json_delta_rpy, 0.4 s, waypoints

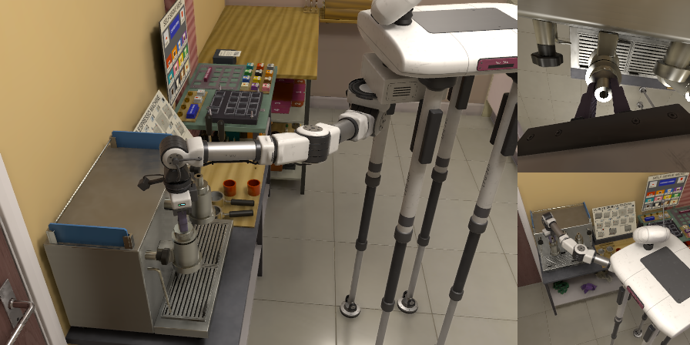R 835 317 328, -1 0 -100, 11 -99 0, 23. Base. Camera 782 1364 1211, -12 -81 -57, -99 15 0

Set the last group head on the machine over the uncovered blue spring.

{"arm": {"position": {"x": 0.0, "y": 0.0, "z": -3.9}, "rotation": {"roll": 0.0, "pitch": 0.0, "yaw": -51.3}, "grip": 0.00}}
